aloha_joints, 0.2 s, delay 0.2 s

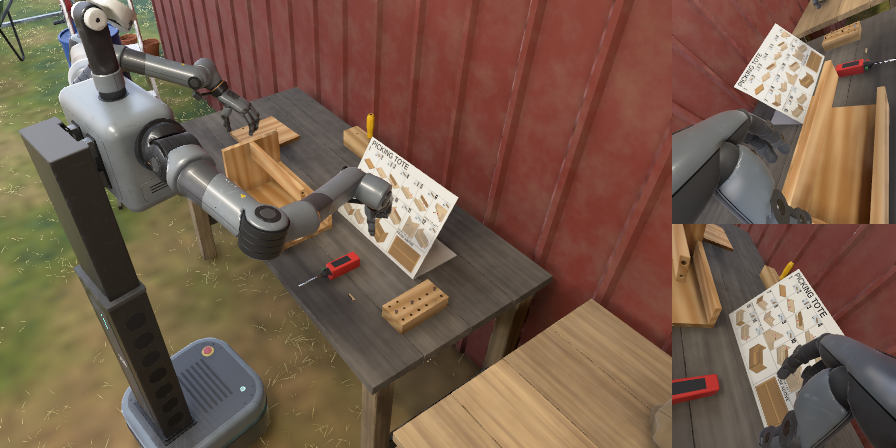R joints -8 83 -8 108 91 -41 -22, 503 -426 1049, 2 0 -100, 85 53 2, 36, tips 17 12 124, 27 85 125, 6 44 75, -13 40 67. L joints 39 85 -54 126 83 -39 -6, 502 204 1084, -1 0 -100, -58 81 1, 65, tips 17 -6 123, 27 -87 125, 6 -87 124, -16 -87 121. Torso joints 835. Base. Camera -360 -1198 2048, 51 55 -66, 72 -69 -1
[0.677, 1.486, -0.949, 2.195, 1.454, -0.688, -0.105, 0.67, 0.017, -0.006, 0.123, 0.027, -0.087, 0.125, 0.006, -0.087, 0.124, -0.016, -0.087, 0.121, -0.135, 1.445, -0.142, 1.893, 1.591, -0.721, -0.376, 0.37, 0.017, 0.012, 0.124, 0.027, 0.085, 0.125, 0.006, 0.044, 0.075, -0.013, 0.040, 0.067, 0.835, 0.000, 0.000, 0.000]

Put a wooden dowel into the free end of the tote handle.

[0.677, 1.486, -0.949, 2.194, 1.455, -0.688, -0.106, 0.68, 0.017, -0.005, 0.123, 0.027, -0.086, 0.125, 0.006, -0.087, 0.124, -0.016, -0.088, 0.121, -0.077, 1.338, -0.271, 1.725, 1.330, -0.607, -0.093, 0.13, 0.017, 0.027, 0.124, 0.025, 0.065, 0.125, 0.006, 0.044, 0.075, -0.013, 0.040, 0.067, 0.835, 0.000, 0.000, 0.000]
